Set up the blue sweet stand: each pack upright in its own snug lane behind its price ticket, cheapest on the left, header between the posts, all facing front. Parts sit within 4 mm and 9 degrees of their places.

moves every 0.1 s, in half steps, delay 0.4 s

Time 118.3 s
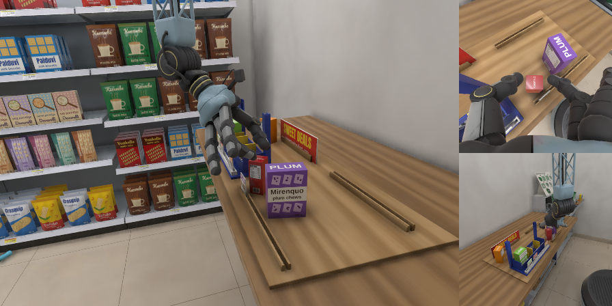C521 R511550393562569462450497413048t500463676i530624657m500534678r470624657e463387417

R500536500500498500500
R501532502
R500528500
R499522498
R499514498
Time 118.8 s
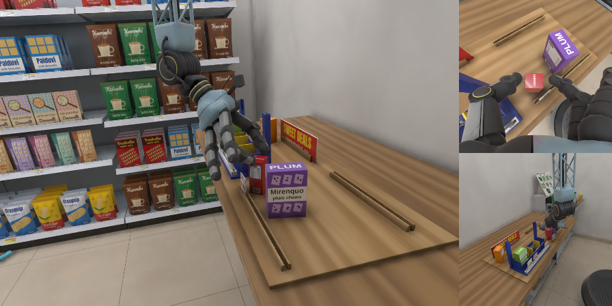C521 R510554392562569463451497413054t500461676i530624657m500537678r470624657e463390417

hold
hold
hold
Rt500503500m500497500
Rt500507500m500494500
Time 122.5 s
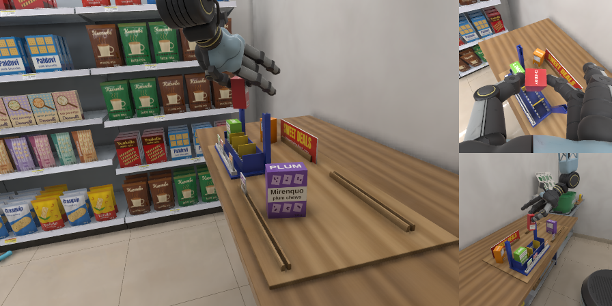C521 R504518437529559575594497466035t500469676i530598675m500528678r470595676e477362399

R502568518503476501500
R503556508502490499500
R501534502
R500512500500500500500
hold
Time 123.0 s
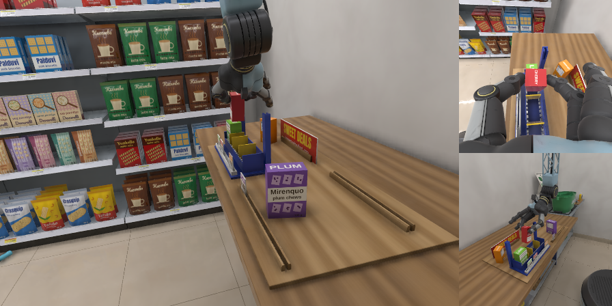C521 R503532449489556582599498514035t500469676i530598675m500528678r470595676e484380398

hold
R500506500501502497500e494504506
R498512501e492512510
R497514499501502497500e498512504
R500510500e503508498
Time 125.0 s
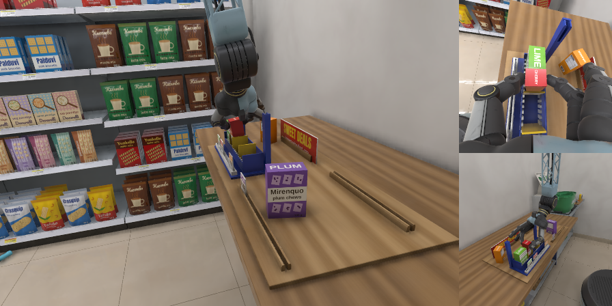C521 R500550453497568573597484519035t500469676i530598675m500528678r470595676e476391408

R513522501497498514500e516522487
R510518501496500512500e508522495
R507514500498500508500e505518497
R504510500e509512496
R502508499
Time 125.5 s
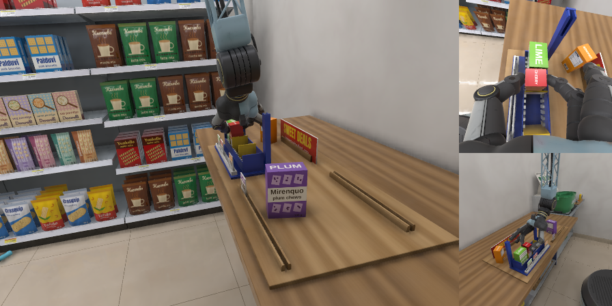C521 R500554453494568573598489518035t500469676i530598675m500528678r470595676e478394406

R500504500
R500502500
hold
hold
Rt500504499i500499500m500494499
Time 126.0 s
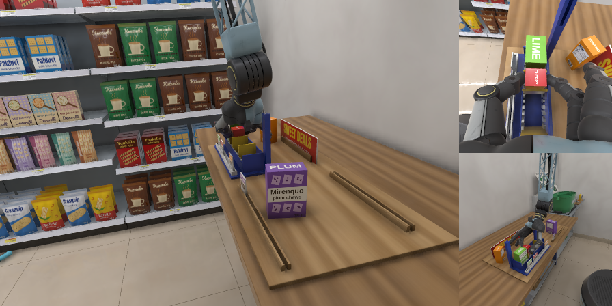C521 R502558453489569572598496519035t500469676i530598675m500528678r470595676e480398405

Rt500502500i500499500m500498500
Rt500499500i500501500m500501500
Ri500501500
Rt500499500m500501500
Rt500499500m500501500
Rt500497500m500503500
Rt500495500i500508495m500504500r500510495
Ri500514491m500504500r500519489
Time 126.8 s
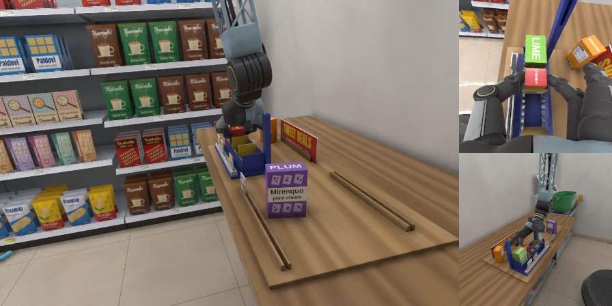C521 R502558453490569572598495519038t500468676i530599675m500530678r470595676e480399405

Ri500516490r500520488
R500496500t500499500i500516489r500518488
R500474500i500513490r500511492
R500448500499502498500r500507494
R504426502500506488500i500505496r500504496e477424512
R507420507499510477500
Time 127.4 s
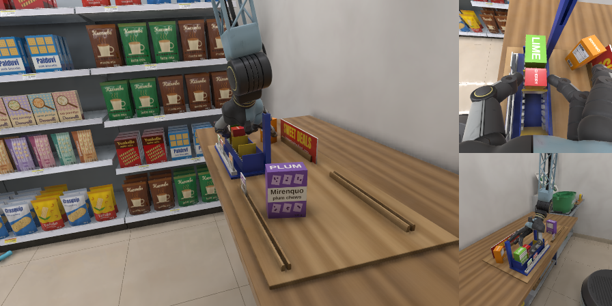C521 R502558453490569572598495519048t500463676i530613666m500534678r470614665e480399405

R510434512498514468500e456426524
R514454515498518463500i500501499r500501499e441452538
R517470515497520462500
R518478517495522458500
R520484520492524458500
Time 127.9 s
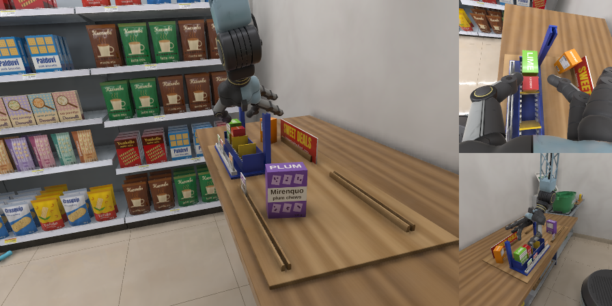C521 R504543454501570572598484514048t500463676i530624658m500534678r470624657e476385407

R521488522488526460500
R529490527485526462500
R533494533477526467500
R538498540469524475500
R538502547464518488500e420510528
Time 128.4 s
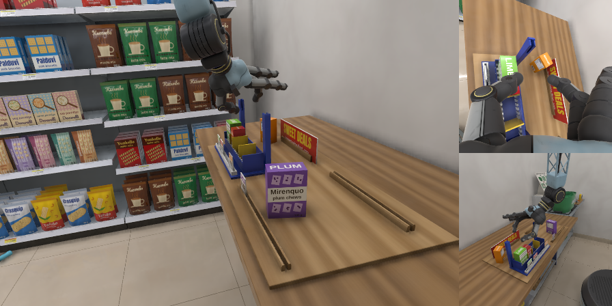C521 R509535458538566565588452498048t500463676i530623659m500535678r470624657e456378420

R538508547459510503500e475496506
R536512546457498518500
R534514542458488527500
R528514536462480529500
R525514531467476531500
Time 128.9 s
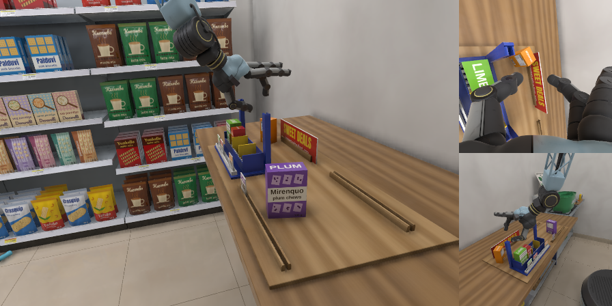C521 R519535467560569540576435498048t500463676i530623659m500535678r470624657e430382432

R523514525472474530500
R522516524476472532500
R518518524476470532500
R519520521479472530500
R514520517484476527500
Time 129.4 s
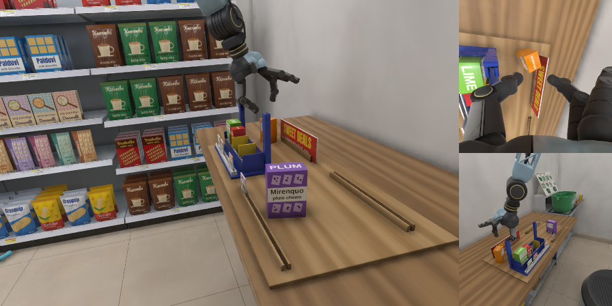C521 R526539477538591519586458529048t500463676i530623659m500535678r470624657e446380426

R510520512488480522500
R505520508492486517500
R503522505495490510500
R502516503497494507500
hold
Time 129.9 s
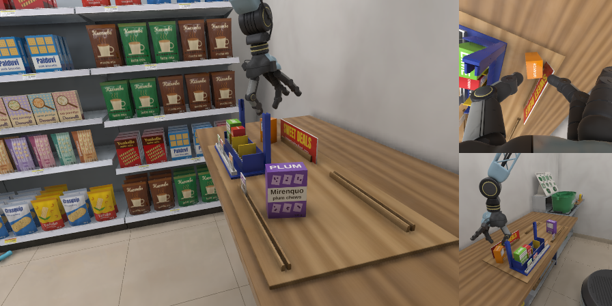C521 R530544482510599506583488555048t500463676i530623659m500535678r470624657e469393414

R500500500
hold
R499502498m500501500
R501512497t500496500m500504500
R501524497
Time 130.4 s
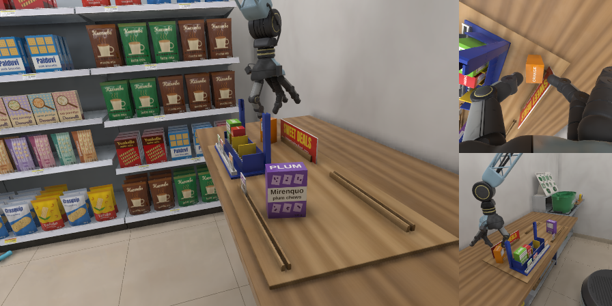C521 R530548483503600502580497561048t500463676i530623659m500535678r470624657e473406411

R502534496
R501536497
R500530500
R500524500
R500514500
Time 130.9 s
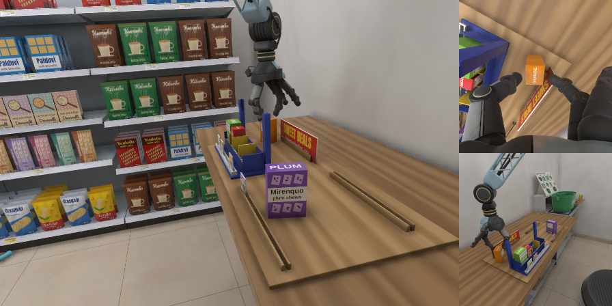C521 R530551482503600502580496560054t500460676i530623659m500538678r470624657e473408410

hold
hold
hold
Rt500502500m500499500
Rt500505500m500495500
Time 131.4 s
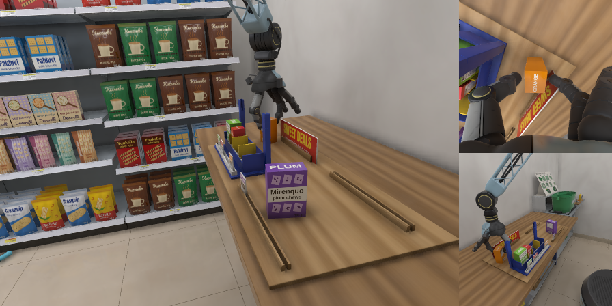C521 R530558482503600502580497560055t500460676i530623659m500538678r470624657e473416410

Rt500508500m500492500
Rt500511500m500489500
Rt500506500m500495500
Rt500506500m500495500
Rt500502499i500501499m500496499r500499501
Rt500505498i500498502m500491497r500496503
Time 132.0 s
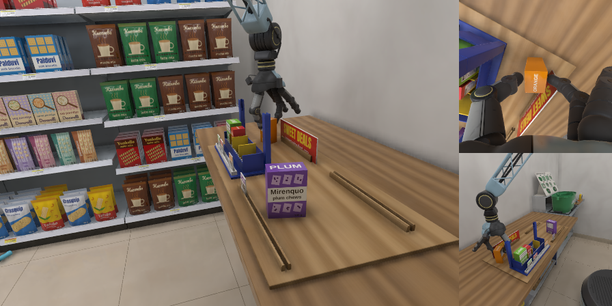C521 R530558482503600502580496560045t500465676i530623659m500533678r470624657e473415410

Ri500493506r500493506
R500486500t500507498i500490508m500490497r500492506
R501468497500496500500i500490507m500491498r500492506
R500450488500484500500i500493505r500492506
R496440476500468500500i500494504r500492505
R494434466500454500500i500492505r500492505
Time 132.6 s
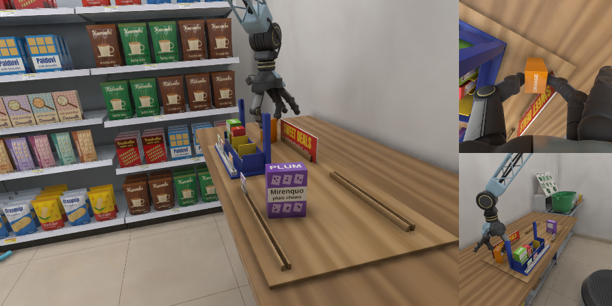C521 R530558482503600502580496560035t500469676i530619662m500528678r470620661e473415410

R492432458500442500500i500494504r500492505
R491436453500434500500
R490438452498432501500i500497501r500493504
R489442450498432501500i500499500r500493504
R486446449499432503500i500499500r500493504
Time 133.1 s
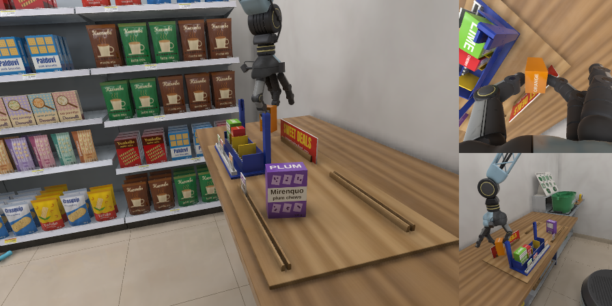C521 R530544477503600503561496579035t500470676i530606671m500528678r470607669e476398408

R486450449499434503500i500496502r500494503
R488454448498434501500
R485456448498432501500
R483458447498432501500i500497501
R483460447498432501500
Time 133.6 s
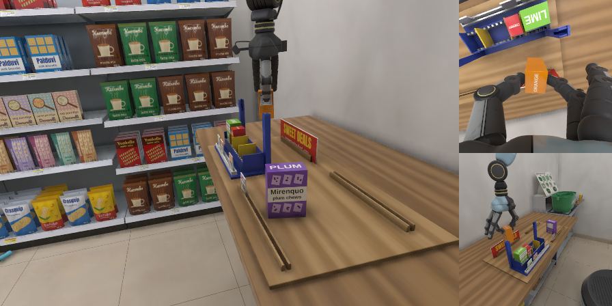C521 R526529464501600505504495600035t500470676i530602673m500528678r470597675e484375397

R481464445498432501500i500497501
R481468445499434503500
R480470444499434503500
R480472444500432500500
R476476444500432500500
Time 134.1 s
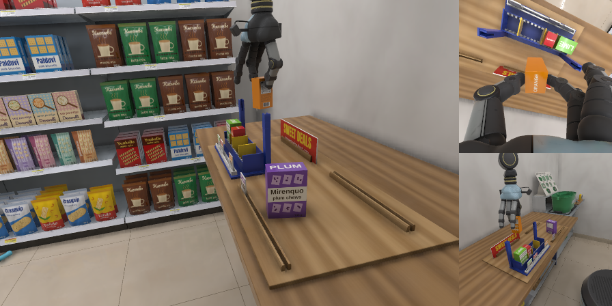C521 R522518450499600503445497584035t500470676i530597675m500528678r470595676e490361383

R474482445500434500500
R476490444498434501500
R475502442498432501500
R475518442499434503500
R477548453501448502500
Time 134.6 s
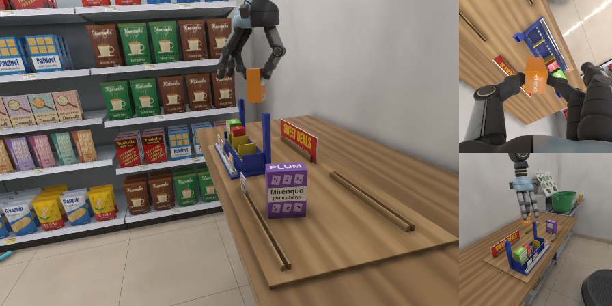C521 R516511436497600502407497537035t500470676i530595676m500528678r470595676e495351369

R484578468500464500500
R490590485498482501500
R497586495498494501500
R502572499
R499562498
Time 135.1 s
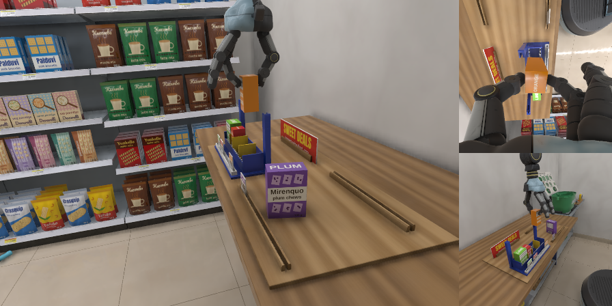C521 R510517422496600500402496483035t500470676i530595676m500528678r470595676e499351358

R498538501
hold
R502500499
hold
hold
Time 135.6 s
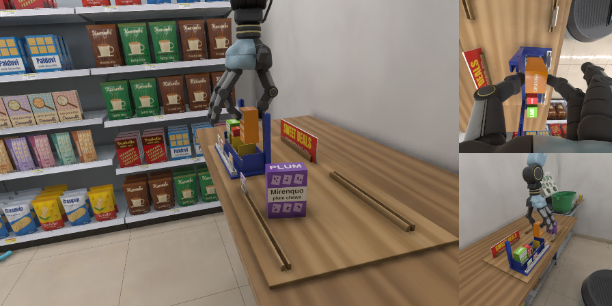C521 R509537421495600499403495478035t500470676i530595676m500528678r470595676e503366364

R500504500502500499500
R500512500
R500516500502498499500
R501514502
R499512506
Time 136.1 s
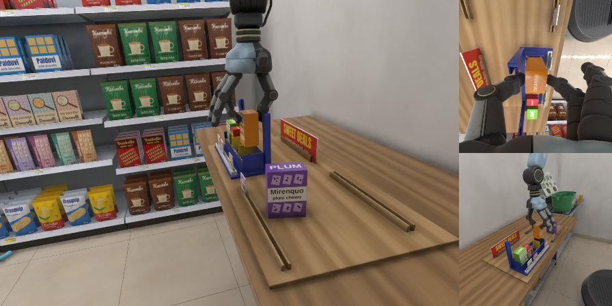C521 R509537421496600499403496478035t500470676i530595676m500528678r470595676e503368365

R498514508
R497516507501500497500
R496518500501500494500
R492518495501500490500e473494546
R490516495503500486500
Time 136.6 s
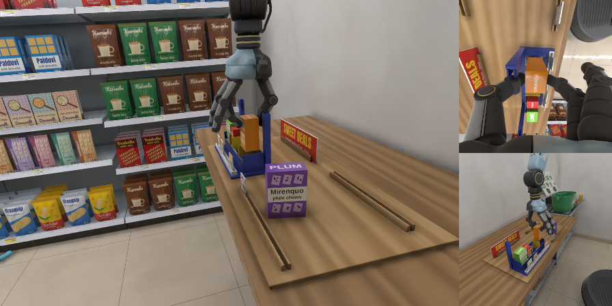C521 R509541422497600500403497477035t500470676i530595676m500528678r470595676e503370367

R491518497503500486500
R491516497501500487500
R496512498502500492500
R499508498
R498510497
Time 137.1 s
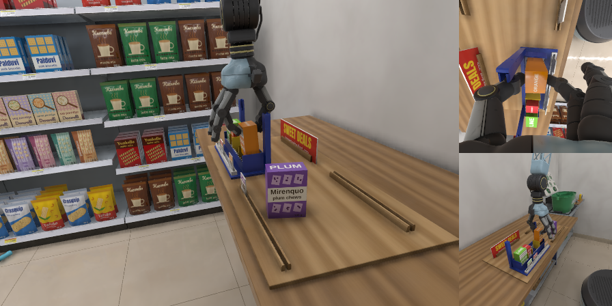C521 R508546422504600502403504477035t500470676i530595676m500528678r470595676e498370376

R495510496
R496512500498500504500
R502514503497500507500
R514520500498500511500
R516522502498500516500
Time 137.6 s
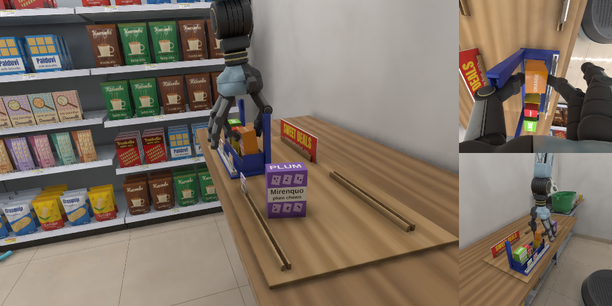C521 R507549421509600503403509477035t500470676i530595676m500528678r470595676e489369389

R512518504499500513500
R508512502499500510500
R503510501
R503508501
hold
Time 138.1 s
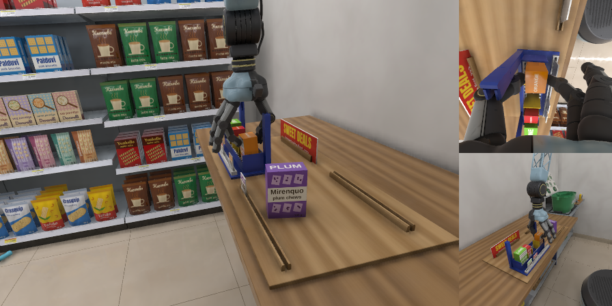C521 R509554422500600500403500477035t500470676i530595676m500528678r470595676e500378377

hold
hold
Rt500505499m500492498
Rt500502499m500496499
Rt500499500m500501500
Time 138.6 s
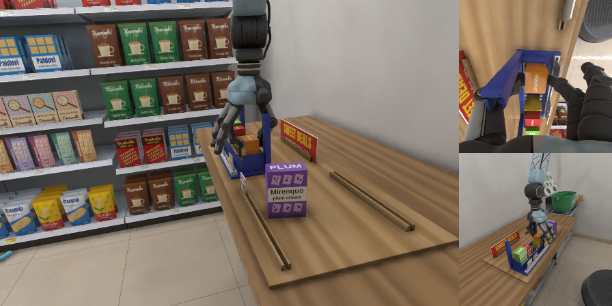C521 R509556422497600500403497477035t500470676i530595676m500528678r470595676e504384370

hold
Rt500499500m500501500
Rt500499500m500501500
Rt500498500m500502500
Rt500495500i500507497m500505500r500507497
Ri500516491m500504500r500518490
Ri500519489r500520488
Ri500516489r500518488
R500476500i500514490r500513491
R500444500i500510492r500509493
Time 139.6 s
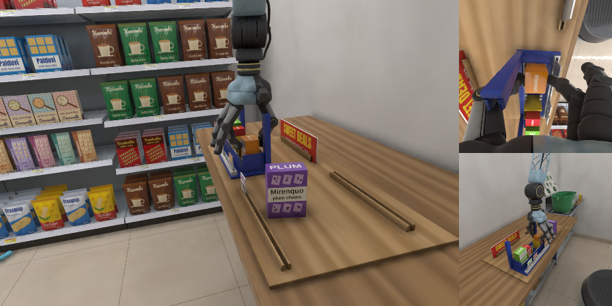C521 R509556422497600500403497477042t500466676i530597675m500532678r470596676e504384371

R500418500e500434471
R499406498i500502498
R500400488496500500500i500503497r500502499
R496398479494500502500i500504496
R489436445484500501500
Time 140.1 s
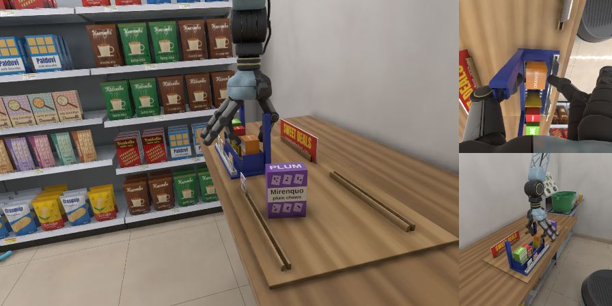C521 R509551422497600500403497477048t500463676i530623659m500534678r470622659e504379370

R482490414475502502500i500504496
R480540399471502502500
R482564402472502501500r500501499
R481576412474502500500
R484580427478502500500
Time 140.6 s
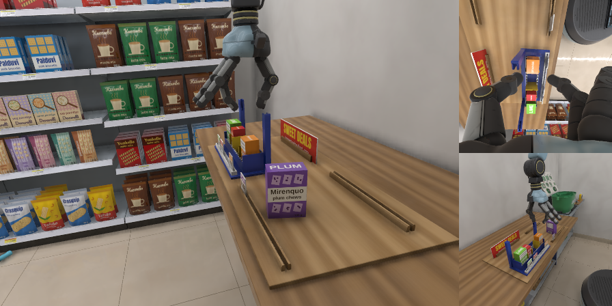C521 R508527417498600495403497477048t500463676i530622660m500534678r470624658e501359362

R489580450486500500500
R495576470490500499500r500502498
R497566485
R497554495
R499534498
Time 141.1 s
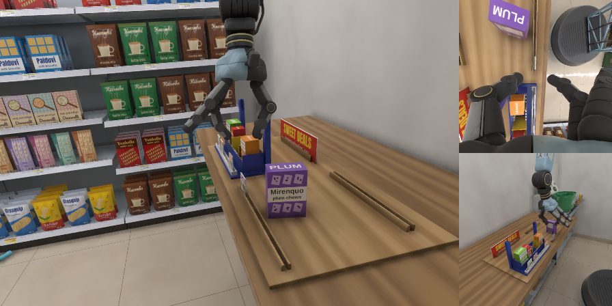C521 R503543393496596474402491480048t500463676i530622660m500535678r470623658e502368369

hold
hold
hold
R498504501t500501500i500503497m500499500r500502498
R498508501t500505500m500495500
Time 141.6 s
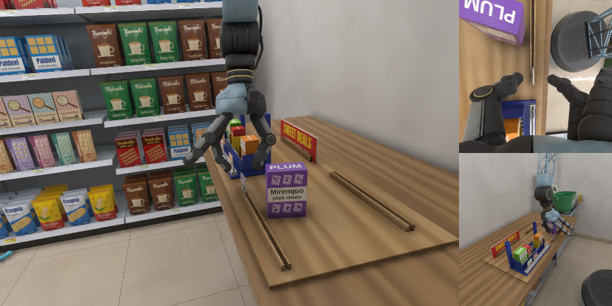C521 R503558389496595469402490481048t500463676i530622660m500535678r470623659e502383374

R498512501t500508500m500492500
R500514500t500510500m500489500
R500516500t500511500m500489500
R501514502t500503500i500503497m500496499r500502498
R500514500i500504496m500499500r500503497
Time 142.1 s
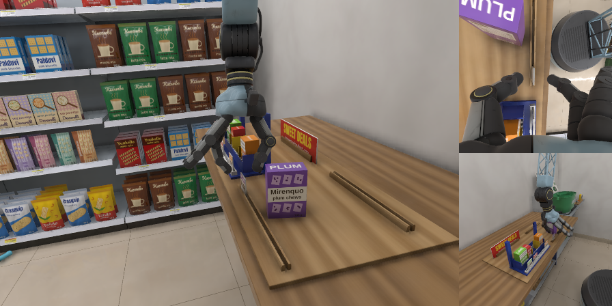C521 R502559389496595469402490481046t500464676i530621660m500533678r470622659e502383374

R500514500t500502500i500504496m500498500r500503497
R499514498t500502500m500498500r500503497e503516498
R500510500t500505499i500502498m500494498r500501499
R500508500t500502500i500505496m500499500r500504497
R501508502m500498500
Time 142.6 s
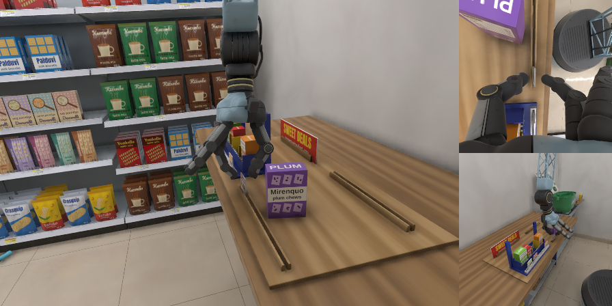C521 R502563389497595469402490481025t500474676i530620661m500522678r470621660e502387375

R500508500t500504499i500503498m500495499r500501499
R500508500t500501500i500503497m500501500r500502498
Rm500502501
hold
hold
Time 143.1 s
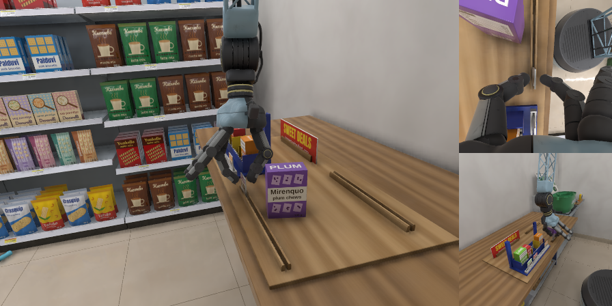C521 R502566389497595469402490481019t500477676i530621660m500519678r470623659e503390375

Rt500503500m500497500
Rt500504500m500495500
Rt500504500m500495500
Rt500504500m500495500
Rt500504500m500495500
Rt500504501m500495500
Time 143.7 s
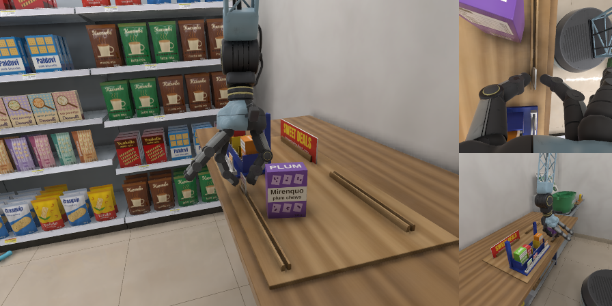C521 R502567389497595469402490481017t500479676i530624657m500519678r470625657e503391375

Rt500504501m500495500
Rt500505500m500495500
R500490500t500501499m500498499
R499472498t500508496i500497503m500487494r500497503
R499448506t500515493i500493506m500476487r500493506
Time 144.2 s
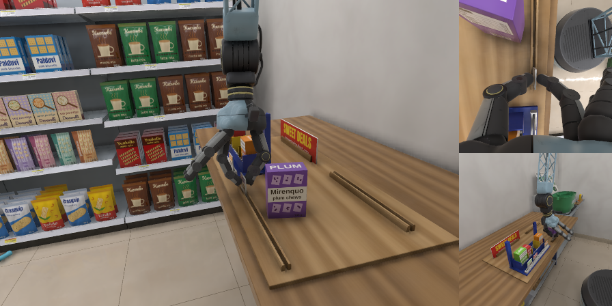C521 R502567389497595469402490481003t500484676i530624657m500511678r470625657e503391375

R495426515t500520490i500493506m500470482r500493506
R486418540i500492506r500492506
R476426573t500520490i500492506m500470483r500492506
R466448603i500492506r500492506
R459476621i500492505r500492505
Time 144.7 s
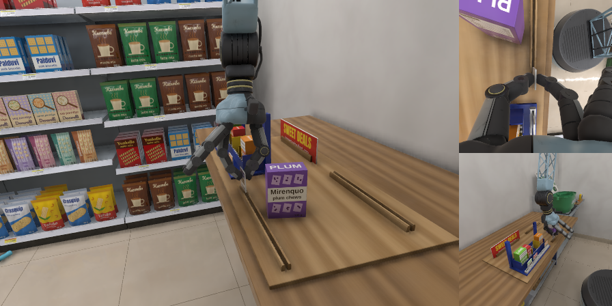C521 R502561389497595470402491481000t500487676i530622660m500508678r470622659e502385375

R458502623i500492505r500492505
R459520614i500493504r500492505e472552556
R466532598i500492504r500492505
R472540582
R479544559i500494503
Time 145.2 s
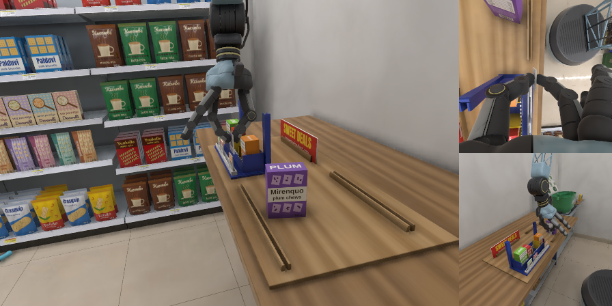C521 R496546409497595470402491481000t500488675i530610669m500508677r470610668e496375381

R486546538i500494503r500499500
R494536516
Ri500497501r500499500
R500502500r500497501
hold
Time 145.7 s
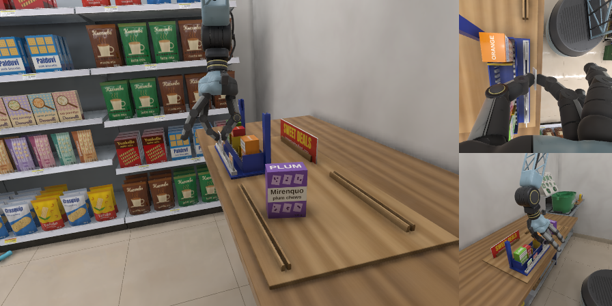C521 R487554434496595469402490481000t500488675i530599674m500508677r470600675e489390394

Rr500496501
R507502500
R516506502
R522508505499500503500
R525508505
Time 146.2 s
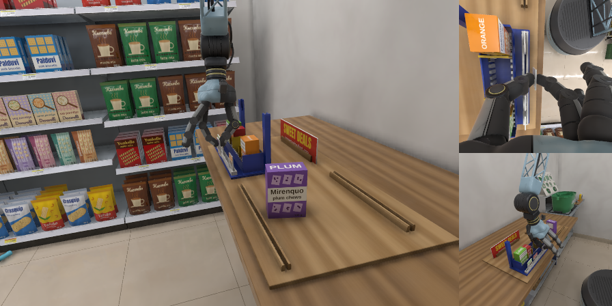C521 R486558436497595469402490481000t500488675i530594676m500508677r470597675e488394396

R519508504501498502500
R508508502
R500512500
R500518500
R500524500
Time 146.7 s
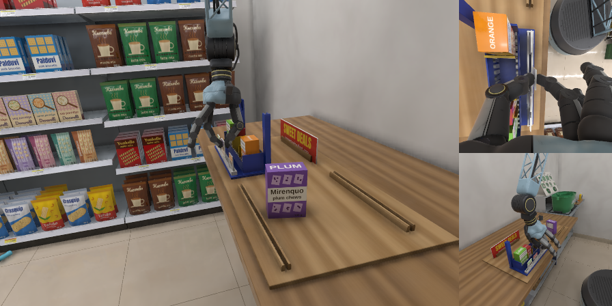C521 R490560437495595469402489481000t500488675i530594676m500508677r470594676e490398395

R500526500
R499524498
hold
hold
hold
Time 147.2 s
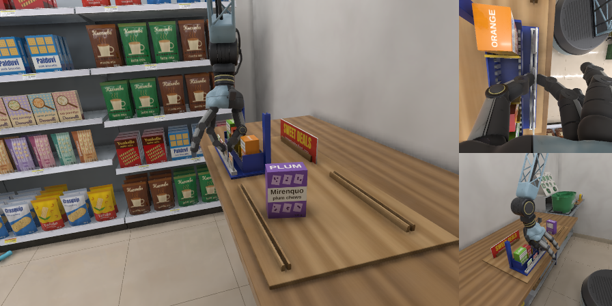C521 R492564437495595469403489480000t500488675i530594676m500508677r470594676e490401395

R499506498t500510496m500484493
R499502498t500499500m500499500
Rm500501500
hold
Rt500499500
Ri500502499m500500499r500502499
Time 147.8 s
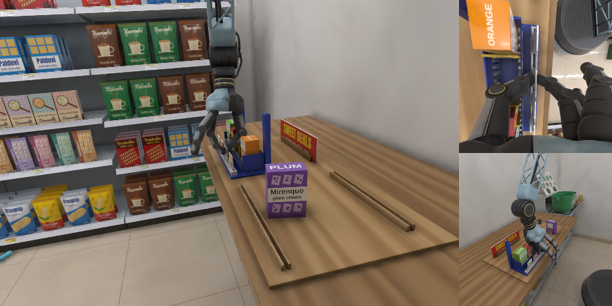C521 R491565437496595469403489480000t500488675i530594676m500508677r470594676e489403395

Rt500497500m500502500
Rm500503500
Rm500502500
R500496500i500504498r500504498
R502480499
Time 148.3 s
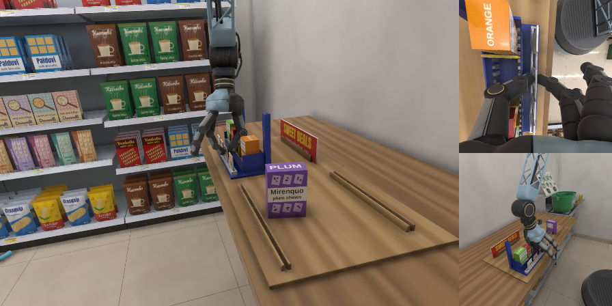C521 R491566437495595470403489480001t500486675i530595676m500510678r470595676e489403395

R502460499i500509496m500501500r500509496
R500448500i500517490m500502500r500513493
R501450502i500519488r500515491
R500470500t500500501i500516489r500515490
Ri500510492r500512492
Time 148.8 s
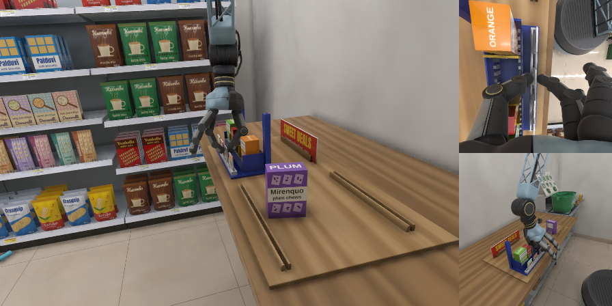C521 R492563437496595470403489480006t500484675i530599674m500513678r470599674e489402395

R499500498i500506495r500509493
Rr500505495
R499496498498502501500t500498500i500504496m500502500
R503474493498504501500t500494500i500502498m500506501r500505496
R507450486500510500500t500491500i500502498m500509501r500505496
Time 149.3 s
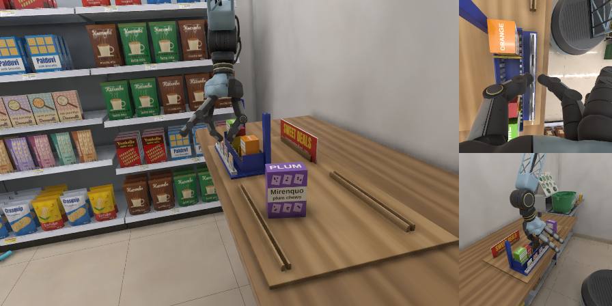C521 R492555437496595470403489480008t500483676i530621660m500514678r470621661e490393394

R519430466502526499500t500489500i500504496m500511500e527438457
R528428444499540498500t500488500i500504496m500511500r500503497
R538434426499554498500t500488500m500511500
R541444416499562498500t500488500m500511500
R544456410497568499500t500490500m500509500
